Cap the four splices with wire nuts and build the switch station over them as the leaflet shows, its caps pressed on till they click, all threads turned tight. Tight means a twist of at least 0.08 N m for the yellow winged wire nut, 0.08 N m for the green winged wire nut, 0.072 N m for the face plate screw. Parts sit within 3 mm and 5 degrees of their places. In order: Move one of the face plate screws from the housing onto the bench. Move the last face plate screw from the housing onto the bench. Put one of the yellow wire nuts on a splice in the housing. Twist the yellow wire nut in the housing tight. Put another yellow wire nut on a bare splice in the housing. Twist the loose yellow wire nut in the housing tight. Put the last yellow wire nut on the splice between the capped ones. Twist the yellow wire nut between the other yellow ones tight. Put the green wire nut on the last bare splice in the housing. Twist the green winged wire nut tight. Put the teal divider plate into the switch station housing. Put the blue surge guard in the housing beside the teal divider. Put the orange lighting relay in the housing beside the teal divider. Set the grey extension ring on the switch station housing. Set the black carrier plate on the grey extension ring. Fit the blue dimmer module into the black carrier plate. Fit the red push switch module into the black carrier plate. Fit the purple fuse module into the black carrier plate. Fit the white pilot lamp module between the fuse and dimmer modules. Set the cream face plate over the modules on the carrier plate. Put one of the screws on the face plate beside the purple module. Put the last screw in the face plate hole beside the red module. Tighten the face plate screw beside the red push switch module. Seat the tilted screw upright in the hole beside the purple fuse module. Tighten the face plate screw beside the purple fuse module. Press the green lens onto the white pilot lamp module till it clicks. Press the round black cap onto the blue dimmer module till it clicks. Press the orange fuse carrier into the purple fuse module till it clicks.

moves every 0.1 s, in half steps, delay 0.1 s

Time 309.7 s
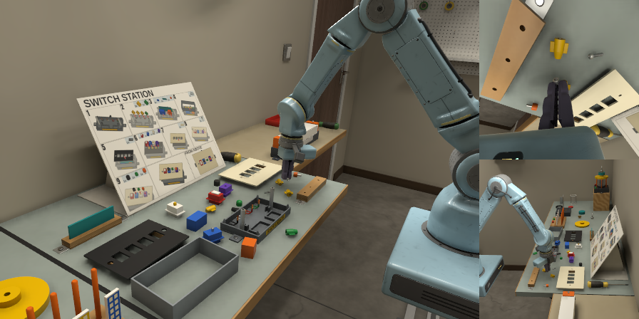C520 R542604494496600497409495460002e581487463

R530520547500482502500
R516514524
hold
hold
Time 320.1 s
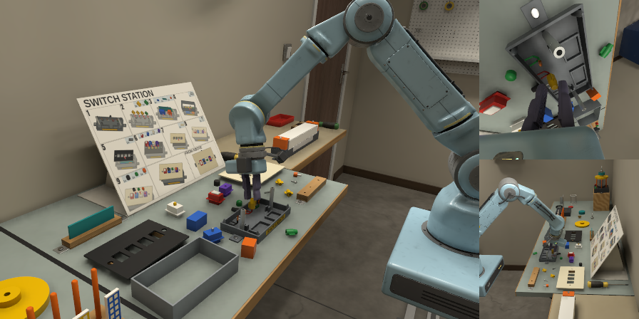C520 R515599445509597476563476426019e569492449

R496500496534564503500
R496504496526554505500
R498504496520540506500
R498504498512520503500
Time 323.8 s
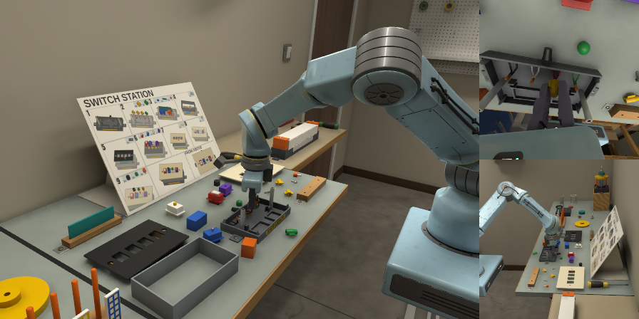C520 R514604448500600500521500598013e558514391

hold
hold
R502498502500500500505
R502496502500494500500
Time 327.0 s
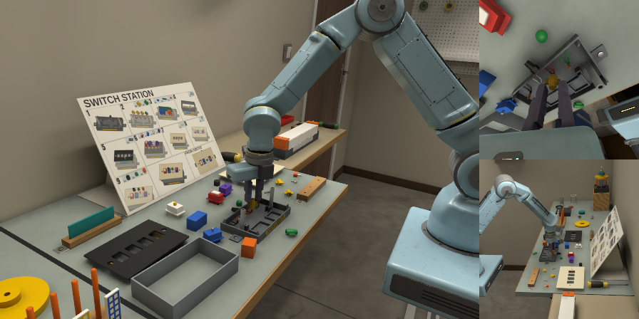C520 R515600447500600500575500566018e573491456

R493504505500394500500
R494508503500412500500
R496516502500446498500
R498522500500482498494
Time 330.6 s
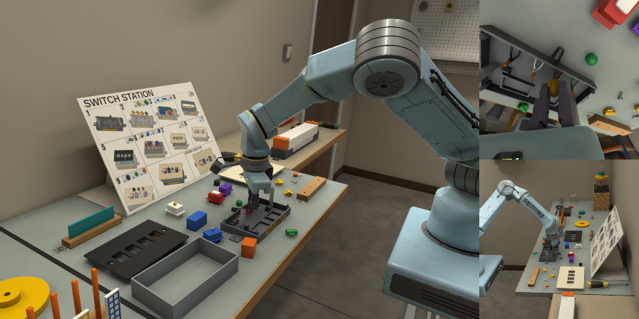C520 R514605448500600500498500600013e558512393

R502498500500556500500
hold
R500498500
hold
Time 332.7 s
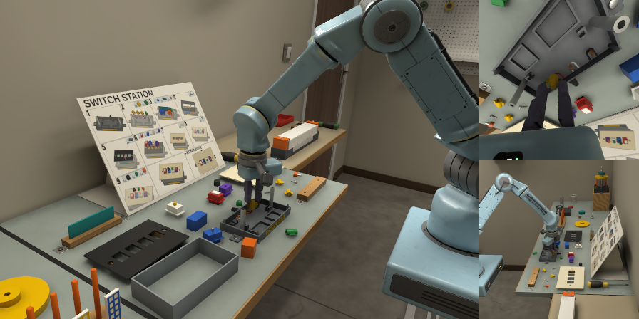C520 R512601444500600499426500432018e567493422

R508500497500386500500
R508500497500384500500e511488535
R510500499500386500500
R510500501500384500500
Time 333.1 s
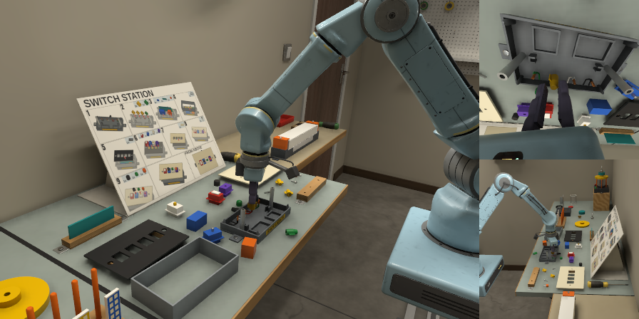C520 R514601444500600499504499400018e569490431

R510500505500384500500
R508500505500386500500
R505500507500388500500
R505500509500386500500
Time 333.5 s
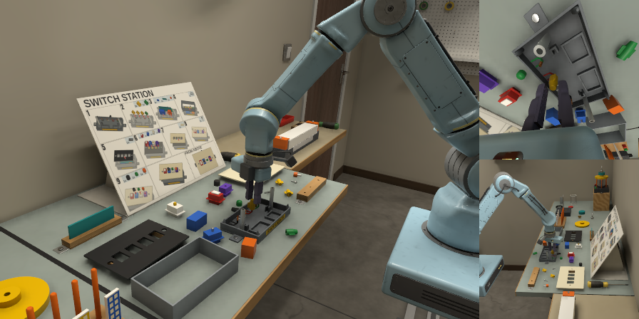C520 R515601444500600500579500438018e571489441

R503500508500384500500
R501500508500384500500
R499502510498386500500
R497502510498384500500e504510541
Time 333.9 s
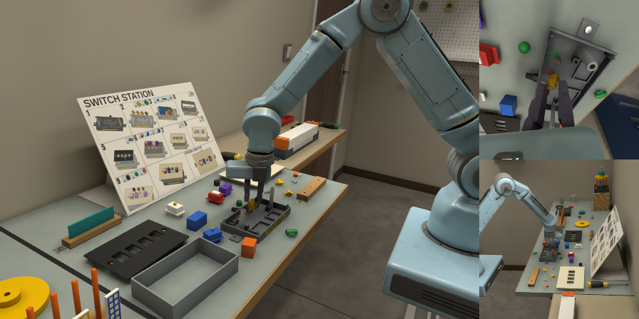C520 R516601446500600500598500520018e572490451

R495500510500386500500e502510536
R493500505500386500500
R493504505500396500500
R494508503500410500500
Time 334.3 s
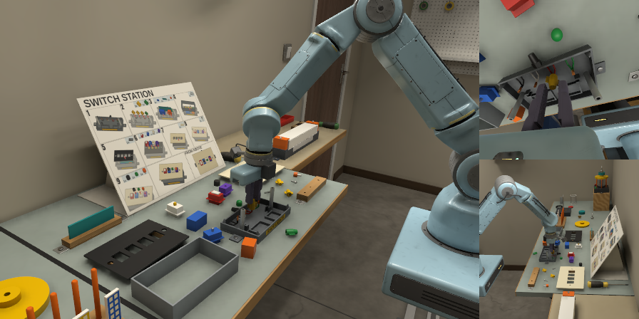C520 R515601448500600500550500587018e573492460

R496516500500444500500
R498522500500480498494
R500516496
R500506496500508500500
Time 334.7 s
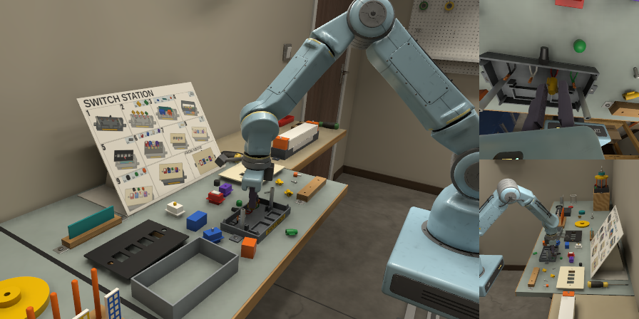C520 R514604448500600500517500598016e571495462

R502500500500540500500
R504500498500576500497
R504500498500600502500
R504500496500610502500
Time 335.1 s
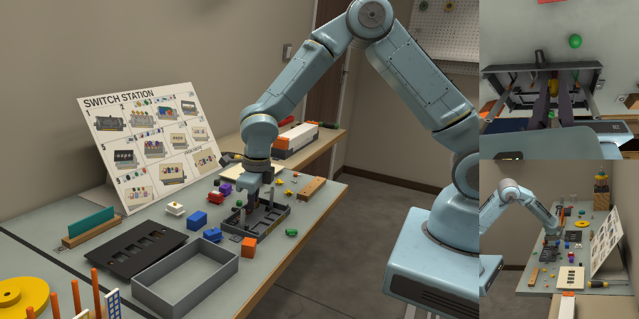C520 R515604447500600500553500585013e570494458

R504500496500614500500e497488451
R502500496500616500500
R502500496500616500500
R500500496500616500500
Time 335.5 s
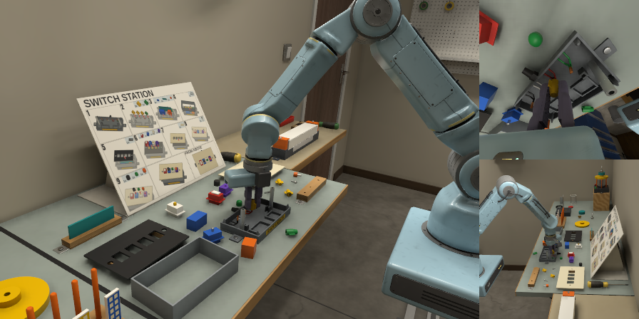C520 R515605446500600499599500515013e570492448

R500500496502616498500
R498500496502618498500
R498500496500616500500
R498500498500616500500e491502449
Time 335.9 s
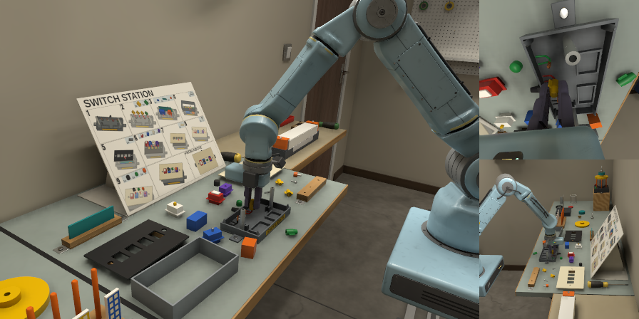C520 R515605445500600499576500434013e568491439

R496500500500616498500
R496500500500616498500
R496500502500616500500
R496500502500616498500
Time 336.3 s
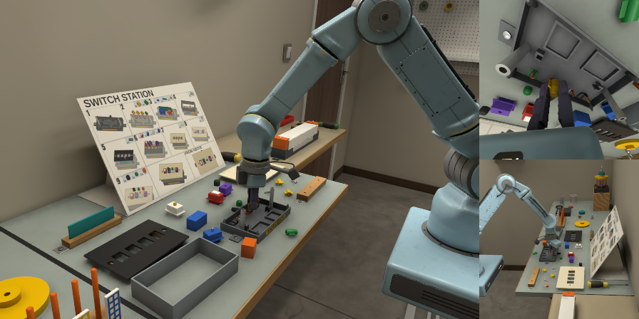C520 R513605444499600499500499400013e566493428

R496500504500618498500
R498500504500616498500
R498498504500614500500e489518449
R499498506500614500500
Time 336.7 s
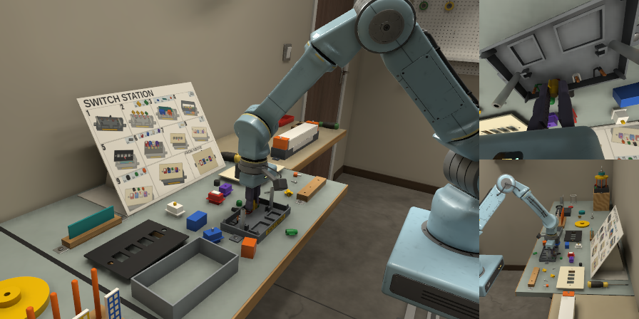C520 R512605445500600500423499436013e564496418

R499498506500616498500
R501498506498616498500
R501498506500614500500
R504498504500614500500
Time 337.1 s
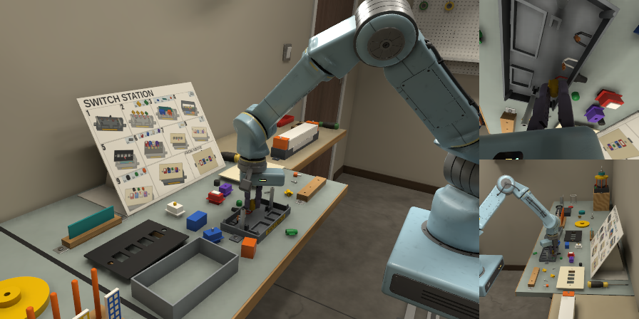C520 R512605446500600499402500517013e561501408

R504498504500616500500e489536447
R506498505500616500500
R506498503500616500500
R506498501500614500500
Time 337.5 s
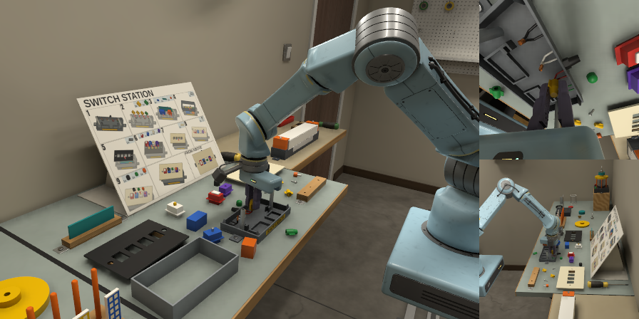C520 R513605447500600500450500586013e559509397

R506498501500604500500
R504498498500590500500
R502498498500556500500
hold
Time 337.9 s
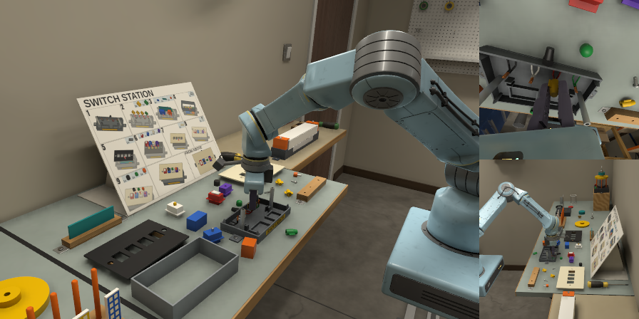C520 R514605448500600500519500598013e558516390

R500498500
hold
R500498500500498500505
R500498502
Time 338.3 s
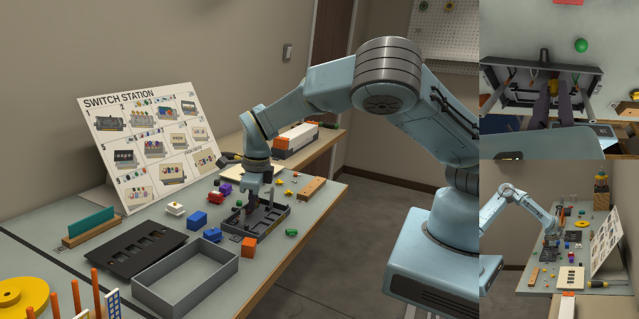C520 R514605448500600500522500597014e557516390

R500494502500494500500
R498484502500462500500
R496476504500428500500
R494482503500404500500e512456539
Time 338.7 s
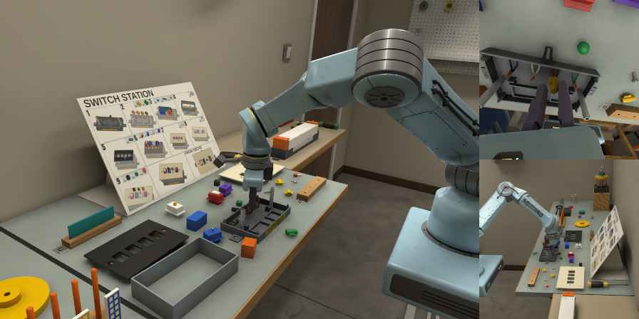C520 R514602448500600500495500600018e559511394

R492494497500394500500e510462541
R492500495500390500500e510464545
R494500495500388500500e511466547
R495500493500390500500
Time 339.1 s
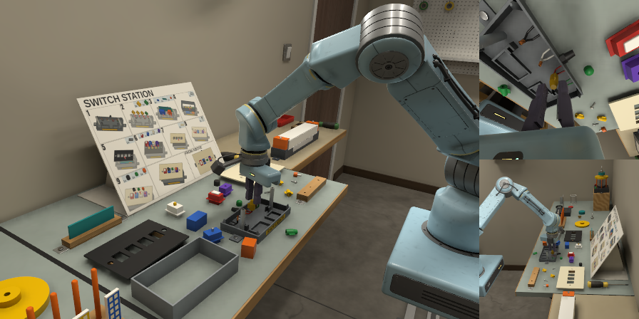C520 R512601448500600500423500564018e562503403

R495500491500390500500
R497500492500388500500
R499500492500388500500
R503500492500388500500
